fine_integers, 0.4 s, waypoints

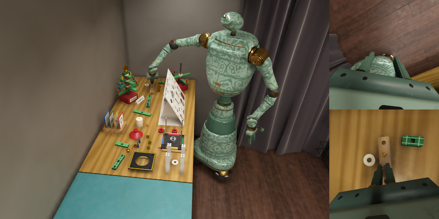R 265 -683 841, -24 -36 -90, -82 57 -1, 10. L 25 339 578, -5 19 -98, 100 2 -4, 54. Base. Camera 1627 948 1954, -57 -60 -56, -73 68 0
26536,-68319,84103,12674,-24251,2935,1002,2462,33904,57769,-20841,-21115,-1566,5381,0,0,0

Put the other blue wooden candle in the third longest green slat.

29202,-68798,87054,14843,-23170,3420,14,2460,33906,57769,-20857,-21132,-1583,5381,7,16,0
